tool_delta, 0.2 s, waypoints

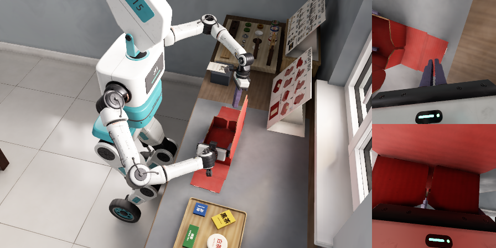R 174 1279 1052, 27 53 80, -95 3 30, 118. L 280 1245 1290, -11 97 -23, -12 21 97, 6. Base. Camera 1298, 1 74 68, 100 -2 0

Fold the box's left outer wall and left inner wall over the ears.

R510504509499497503499 L488520507482496542494 B500500500
